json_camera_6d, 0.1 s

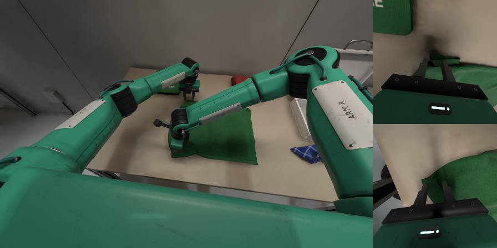R -49 103 681, -16 54 83, 12 -82 56, 39. L 16 -155 870, 0 57 82, 99 11 -7, 36. Base. Head 8 55. Camera 1474, 0 -57 -82
{"right": {"position": [-0.049, 0.103, 0.681], "rotation": [-0.980, -0.190, -0.061, 0.124, -0.820, 0.559], "gripper": 0.039}, "left": {"position": [0.016, -0.155, 0.870], "rotation": [0.127, -0.815, 0.566, 0.992, 0.106, -0.070], "gripper": 0.036}, "base": [0.000, 0.000, 0.000], "head": [0.139, 0.960]}

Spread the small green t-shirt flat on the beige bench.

{"right": {"position": [-0.050, 0.114, 0.695], "rotation": [-0.981, -0.188, -0.050, 0.128, -0.820, 0.558], "gripper": 0.039}, "left": {"position": [0.013, -0.143, 0.883], "rotation": [0.128, -0.816, 0.564, 0.992, 0.107, -0.070], "gripper": 0.036}, "base": [0.000, 0.000, 0.000], "head": [0.138, 0.960]}
